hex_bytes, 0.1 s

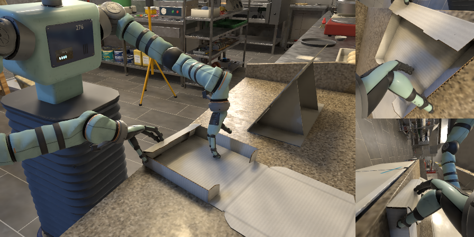R -83 471 724, 65 76 -10, 40 -23 89, 77, tips 13 -7 104, 18 83 105, 3 83 105. L 141 481 772, 46 87 17, 52 -42 74, 81, tips 13 11 103, 17 -92 103, 3 -90 105. Base. Camera 516, -1 45 89, 100 1 0

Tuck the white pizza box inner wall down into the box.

80080080080080080017280080080080080080080080080081580081D8A18207B0000800800800800800800800800800800800800
